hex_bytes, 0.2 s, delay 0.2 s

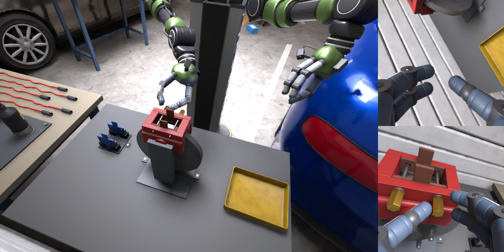R -51 404 459, -44 38 -81, -88 -38 29, 21, tips 0 -20 145, 12 19 147, -12 19 147. L 280 311 398, -68 56 -48, 59 80 10, 17, tips 0 18 145, 12 -16 146, -12 -16 146. Base. Camera 675, 3 74 67, 100 -3 0

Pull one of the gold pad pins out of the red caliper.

7FB7F7802800800800D48800800800800800800800800800800800800800800800DD9800800800800800800800800800800800800
